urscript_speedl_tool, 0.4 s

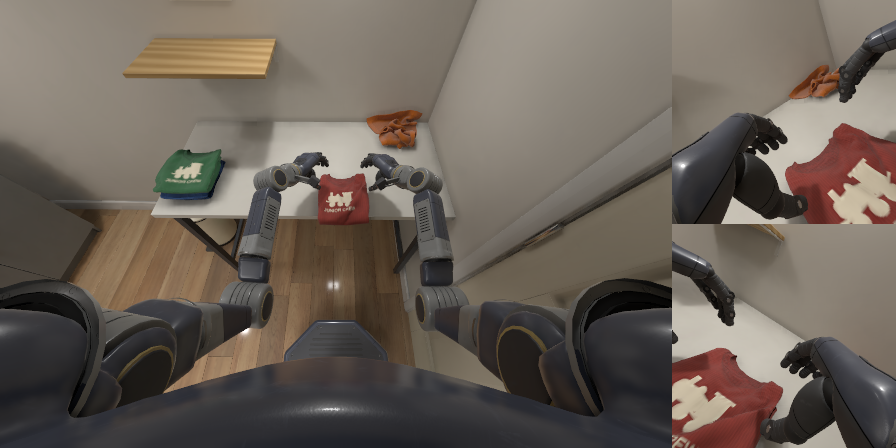R 110 587 527, -36 90 26, -26 -36 89, 69, tips 15 5 124, 21 89 126, 4 89 125, -13 90 122, -28 91 108. L -50 588 534, 36 90 26, -27 36 -89, 69, tips 15 -5 124, 21 -89 126, 4 -89 126, -12 -89 122, -27 -90 109. Base. Head 0 60. Camera 695, 0 87 50, 100 0 0

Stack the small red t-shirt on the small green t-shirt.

speedl(in_tool([0.057, -0.131, -0.035, -0.38, 0.03, -0.16]), a=5) # right
rq_move(70) # right
set_thumb([0.000, 0.000, 0.000]) # right
set_index([0.000, 0.000, 0.000]) # right
set_middle([0.000, 0.000, 0.000]) # right
set_ring([0.000, 0.000, 0.000]) # right
set_little([0.000, 0.000, 0.000]) # right
speedl(in_tool([0.053, 0.136, -0.039, 0.36, 0.03, 0.16]), a=5) # left
rq_move(72) # left
set_thumb([0.000, 0.000, 0.000]) # left
set_index([0.000, 0.000, 0.000]) # left
set_middle([0.000, 0.000, 0.000]) # left
set_ring([0.000, 0.000, 0.000]) # left
set_little([0.000, 0.000, 0.000]) # left
set_base([0.000, 0.000, 0.000])
set_head([0.00, 0.00])
